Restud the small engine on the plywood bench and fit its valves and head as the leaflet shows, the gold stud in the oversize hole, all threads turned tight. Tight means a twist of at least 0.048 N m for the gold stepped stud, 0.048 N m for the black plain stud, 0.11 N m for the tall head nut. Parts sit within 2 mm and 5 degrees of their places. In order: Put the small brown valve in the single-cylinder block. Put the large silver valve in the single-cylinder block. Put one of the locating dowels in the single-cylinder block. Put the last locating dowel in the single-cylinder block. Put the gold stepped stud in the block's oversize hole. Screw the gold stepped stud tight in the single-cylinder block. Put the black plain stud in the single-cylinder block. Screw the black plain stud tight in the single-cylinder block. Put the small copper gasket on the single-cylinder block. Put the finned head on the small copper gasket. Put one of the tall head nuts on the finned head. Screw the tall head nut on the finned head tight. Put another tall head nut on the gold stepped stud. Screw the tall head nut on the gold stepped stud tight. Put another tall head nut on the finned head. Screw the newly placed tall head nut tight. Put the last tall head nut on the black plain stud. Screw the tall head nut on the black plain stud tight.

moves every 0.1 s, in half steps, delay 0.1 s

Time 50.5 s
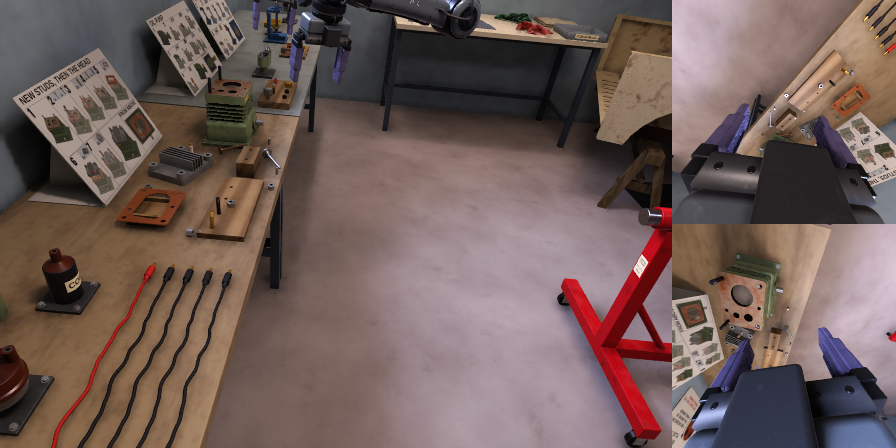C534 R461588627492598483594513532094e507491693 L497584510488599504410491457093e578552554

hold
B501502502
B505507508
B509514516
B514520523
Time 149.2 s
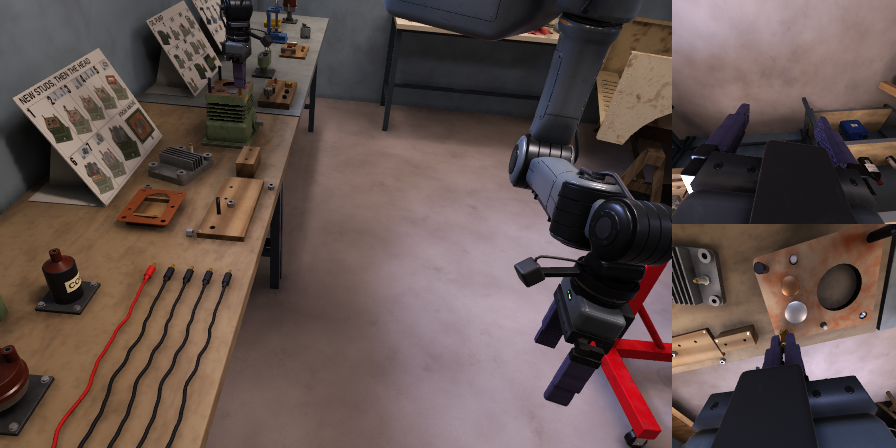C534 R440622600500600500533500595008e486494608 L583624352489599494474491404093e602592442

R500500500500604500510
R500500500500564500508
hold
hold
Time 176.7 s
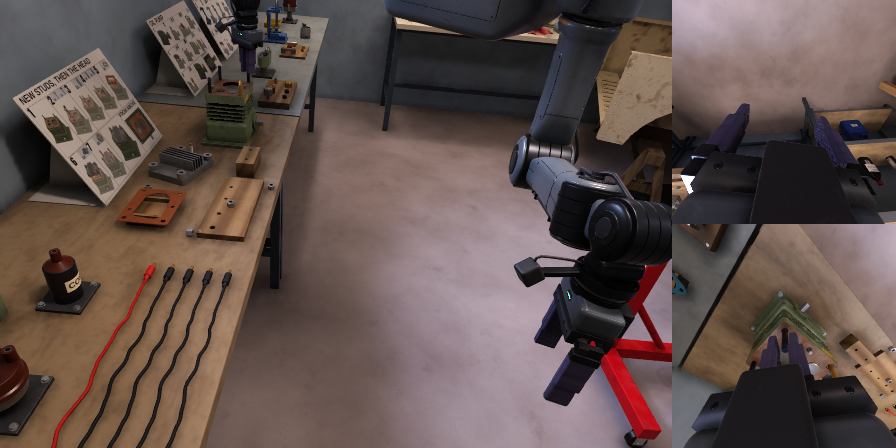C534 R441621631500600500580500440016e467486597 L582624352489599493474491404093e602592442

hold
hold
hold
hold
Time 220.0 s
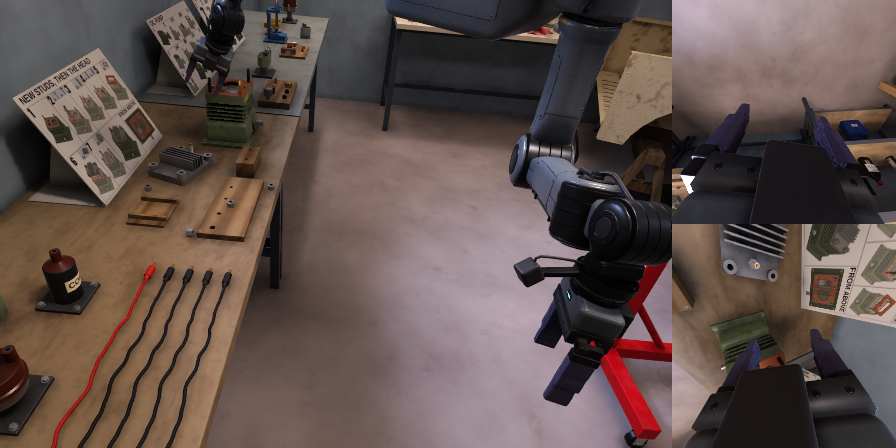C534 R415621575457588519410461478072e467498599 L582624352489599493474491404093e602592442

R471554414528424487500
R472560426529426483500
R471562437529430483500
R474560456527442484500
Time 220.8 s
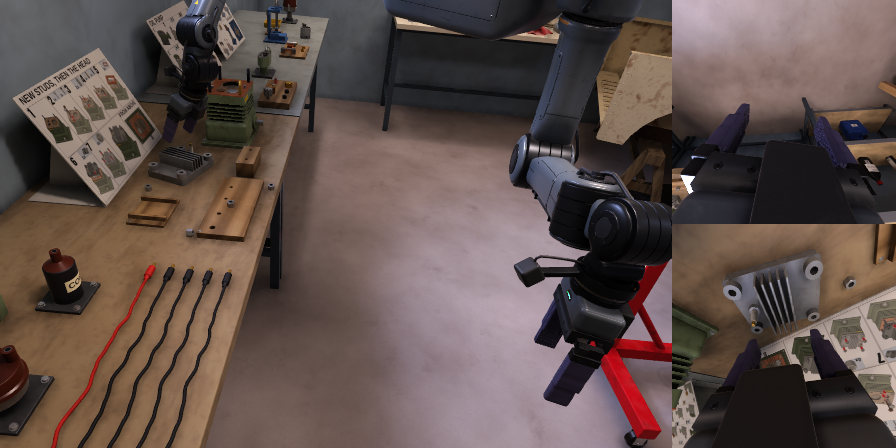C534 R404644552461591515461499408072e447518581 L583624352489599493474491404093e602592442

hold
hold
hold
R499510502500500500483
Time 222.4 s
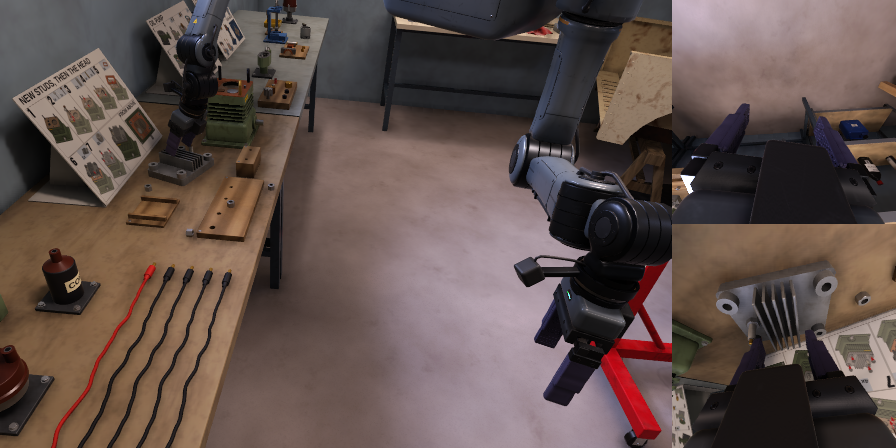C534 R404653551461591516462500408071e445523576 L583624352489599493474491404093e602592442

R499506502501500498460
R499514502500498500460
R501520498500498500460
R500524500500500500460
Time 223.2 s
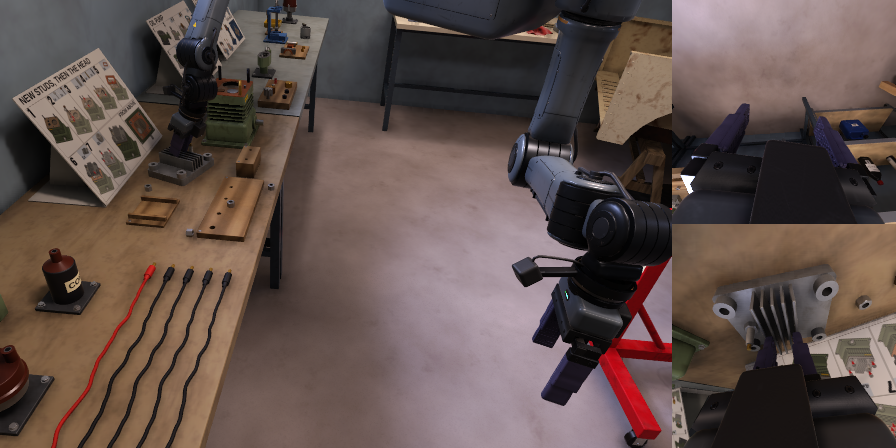C534 R404655551462591515463500407013e445524575 L582624352488599494474491404093e602592442

R504502499500500500513
hold
R503502497500500500500
hold
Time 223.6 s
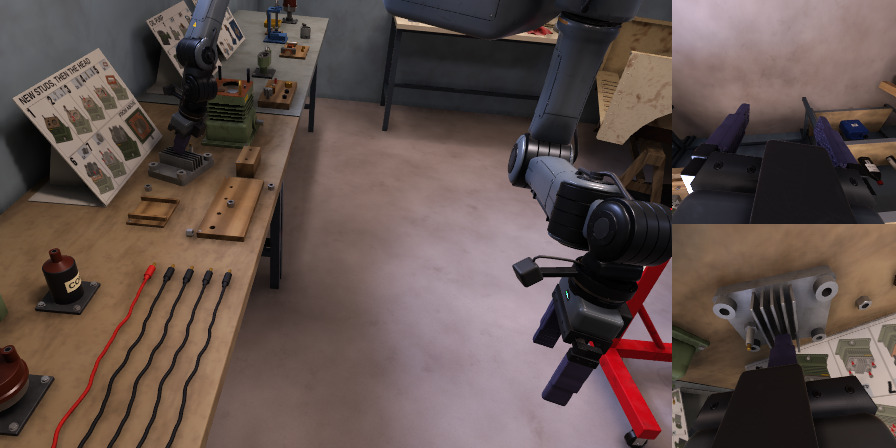C534 R404655551462591515463500407009e445524575 L582624352489599494474491404093e602592442

hold
R496502499499500502486
R498500501
R499496504
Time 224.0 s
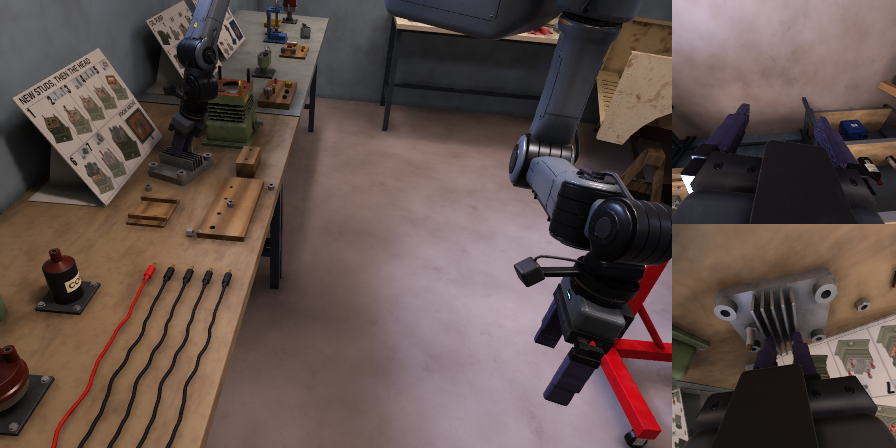C534 R404655551462591515463500407026e445524575 L583624352489599493474491404093e602592442

R498494506501500502500
R497494503501500502536
R499496502
hold
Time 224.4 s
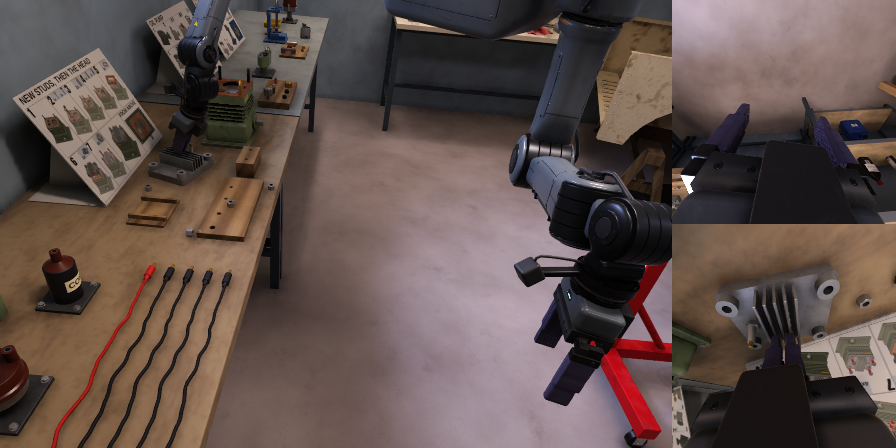C534 R404654552461591516463500407016e445523576 L583624352489599493474491404093e602592442

hold
hold
hold
hold
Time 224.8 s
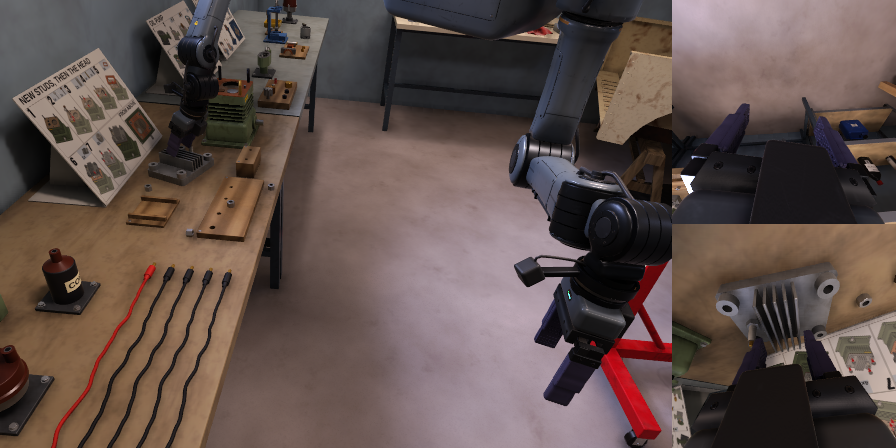C534 R404654552461591516463500407055e445523576 L583624352489599494474491404093e602592442

hold
R501502498
R499506498
R498510499
R498510499
R500510500
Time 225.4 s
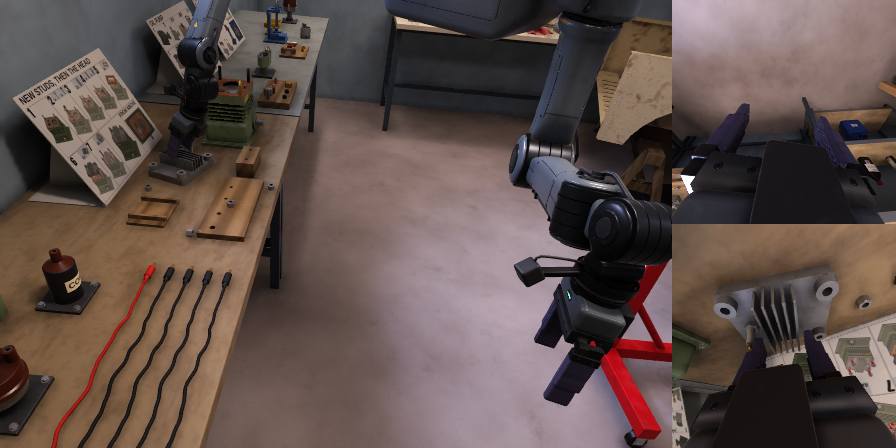C534 R404655551461591516463500407055e445525575 L583624352489599493474491404093e602592442

R500512500
R500512500
R500510500
R500510500
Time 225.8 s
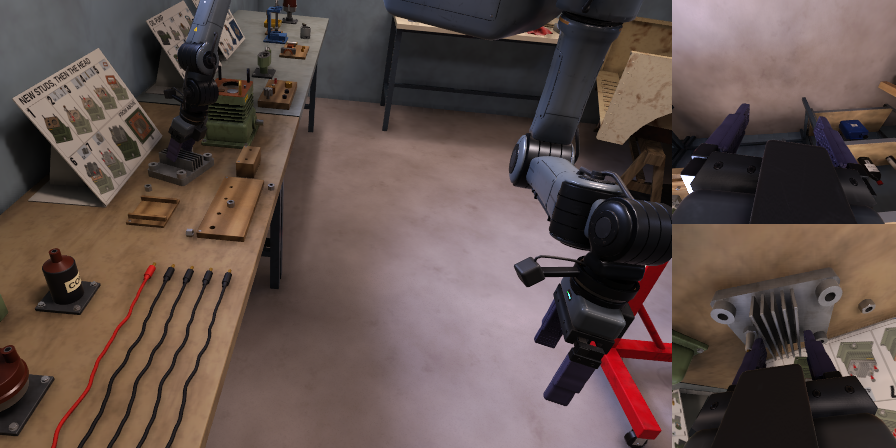C534 R404658551461591516463500407055e445526574 L583624352489599493474491404093e602592442

R500512500
R500512500
R500510500
R500508500
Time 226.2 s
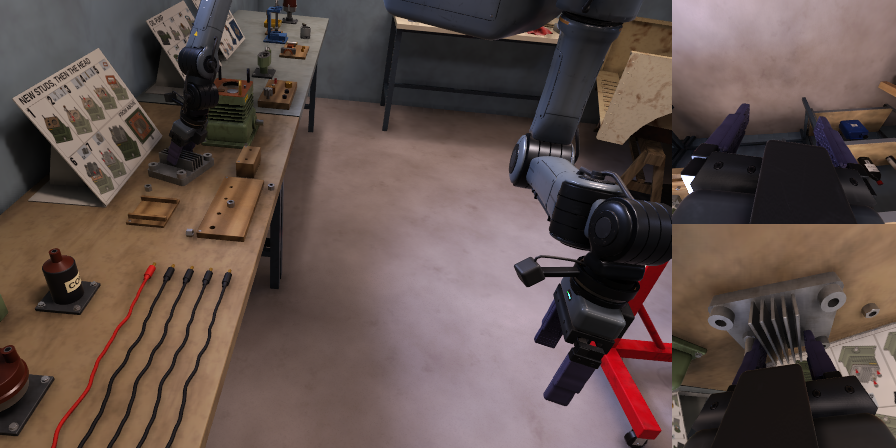C534 R404660551461591516463500407055e444528573 L583624352489599493474491404093e602592442

hold
hold
R500500500500500500460
R500500500500500500460
R500500500500500500460
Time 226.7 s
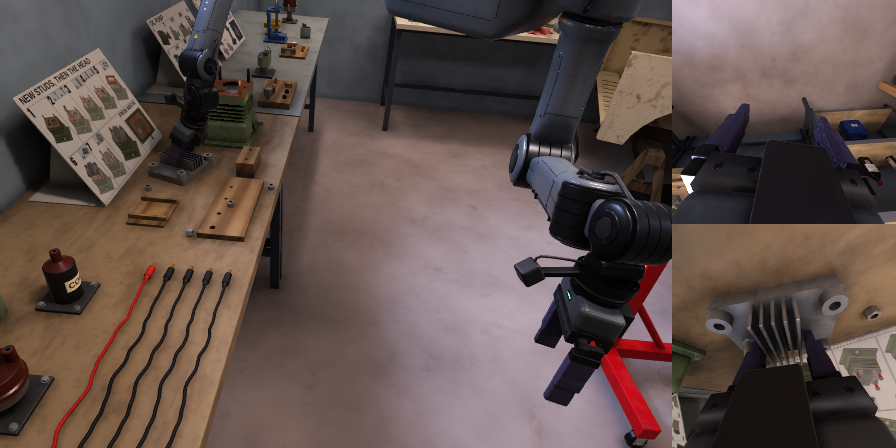C534 R404661551461591516463500407055e444529572 L583624352489599493474491404093e602592442

hold
R501500498498500501460
R501500498500500500490
R501500498500500500490
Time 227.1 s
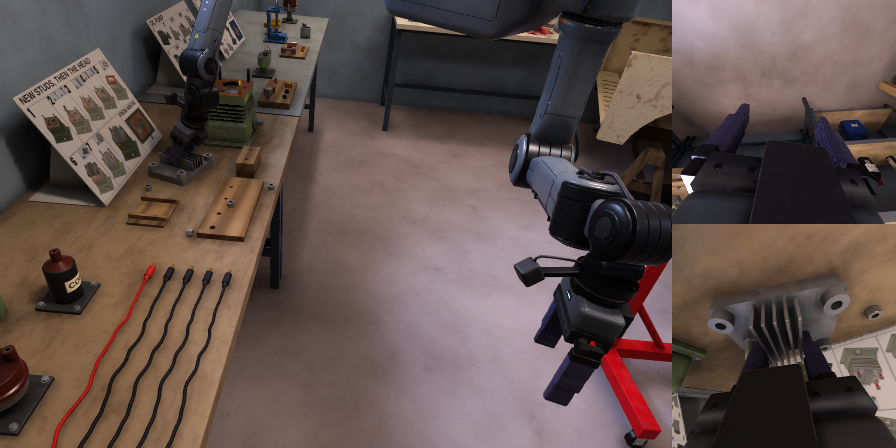C534 R404661552461590516463500407048e444529572 L582624352489599494474491404093e602592442

R501500498500500500490
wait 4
R501492498
R502482499498502499500
R503460505496508499500
R505440512496514501500
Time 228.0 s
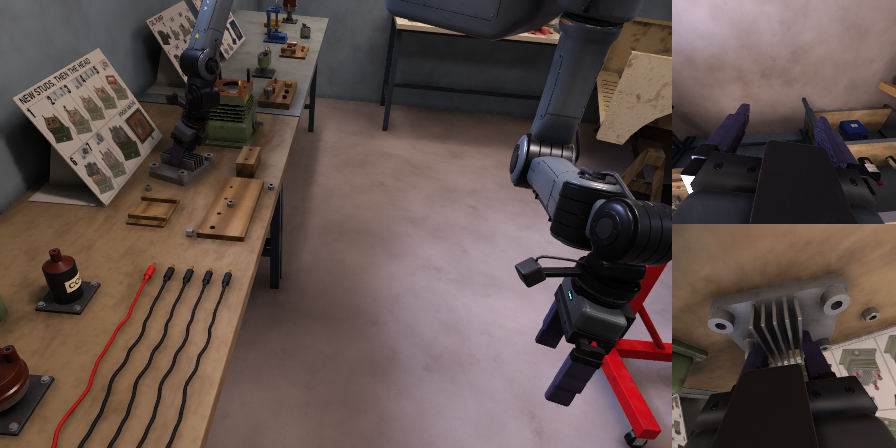C534 R405659551462591515461499408048e445526575 L583624352489599493474491404093e602592442

R514422516492520500500
R523416521486528498500
R526416528484536498500
R526418534484542498500 L498502501
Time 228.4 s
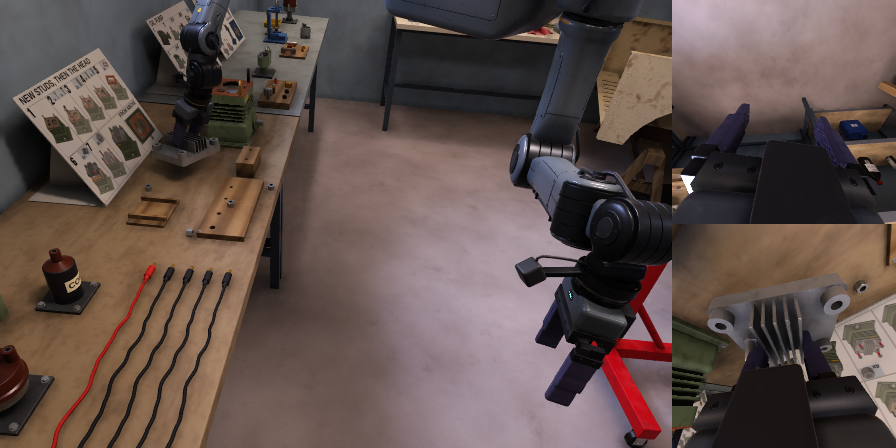C534 R410643555466593515445493417048e451513585 L583624352489599493474491404093e602592442

R524420535484544498500
R523424537484546498500
R521430539486548498500e546458539
R519434538486548496500
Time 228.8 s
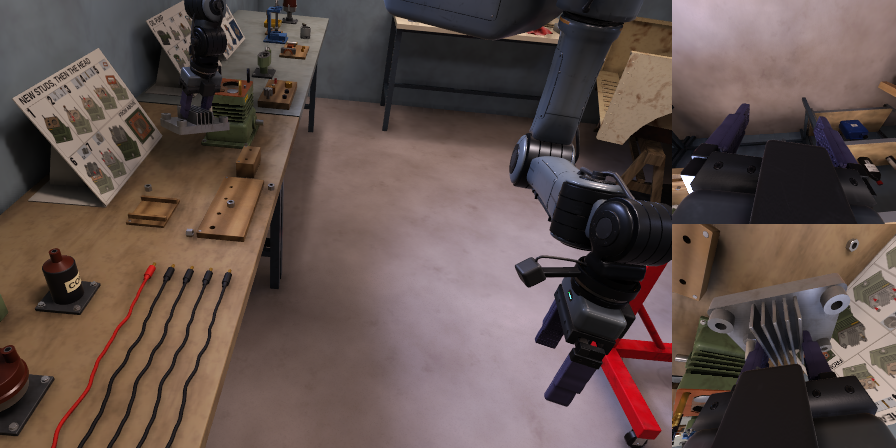C534 R416627563474595514420486442048e460501595 L583624352489599494474491404093e602592442

R517438538486548496500
R516440541488548497500
R514442541491546495500
R512446540491548494500
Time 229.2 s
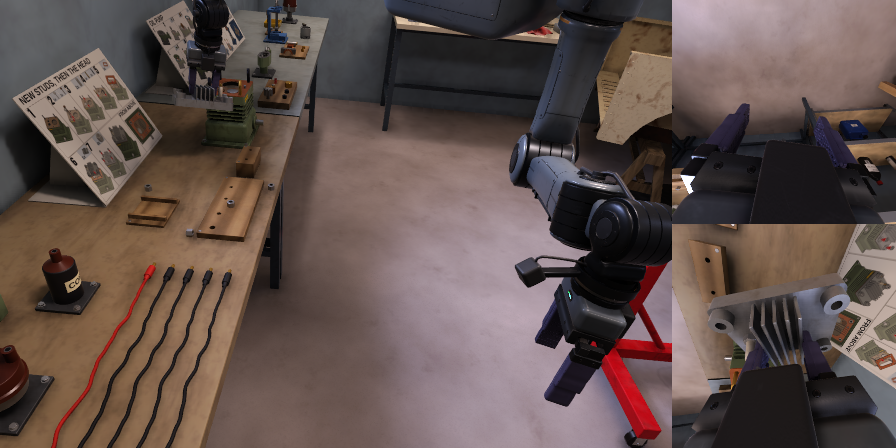C534 R420615572482598513404485477048e470493601 L583624352489599494474491404093e602592442

R510450540491548495500
R510452542493548496500
R510454542493548494500
R510456540495548495500e530492512
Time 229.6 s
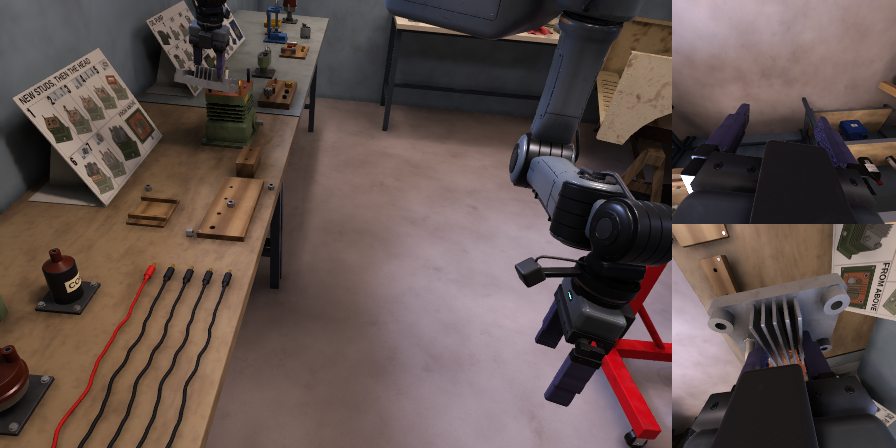C534 R423606580492599512402490515048e477489603 L583624352489599493474491404093e602592442

R510458542498548493500
R508462541498548493500
R507466543500548494500
R508468541500546494500
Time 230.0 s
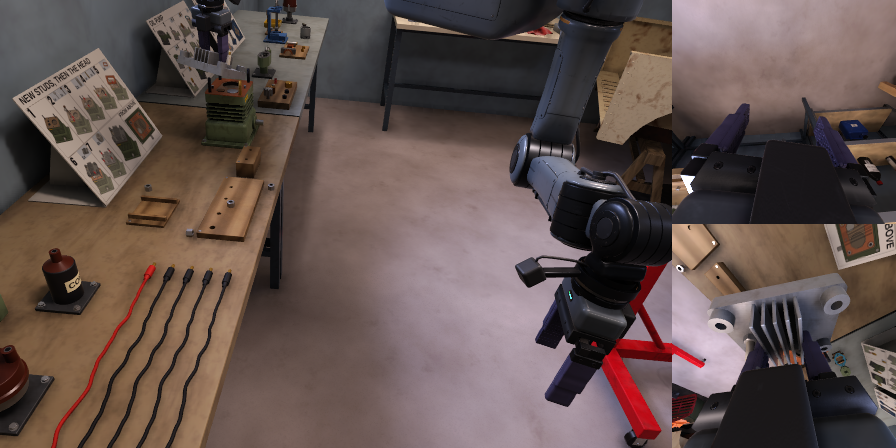C534 R426598590502599511414496551048e481487605 L583624352489599493474491404093e602592442

R506472541500546494500
R506476541502546492500
R506480541503546490500
R506484539503546488500
